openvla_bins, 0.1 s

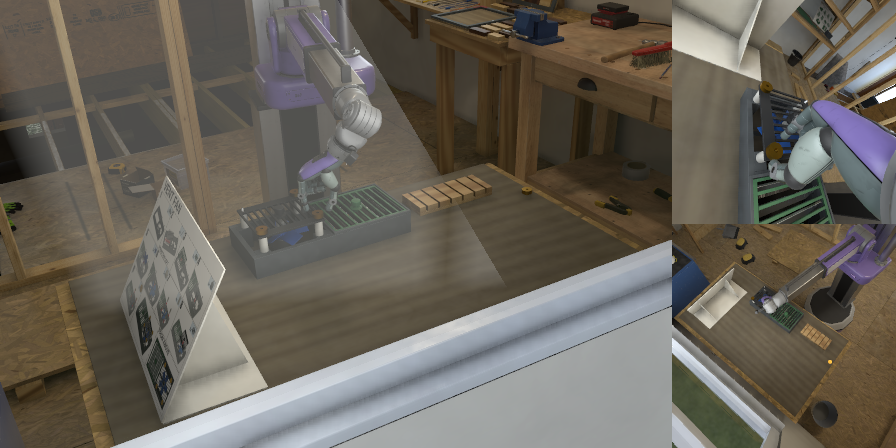R -42 -41 1619, 7 87 48, -99 -1 16, 17, tips 14 22 121, 16 74 123, 6 34 78, -9 29 72, -17 31 62. Base. Camera 870, -7 -88 -48

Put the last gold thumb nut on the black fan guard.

138 118 128 128 124 126 44 128 128 128 128 127 128 128 129 129 128 128 129 128 128 128 128 128 128
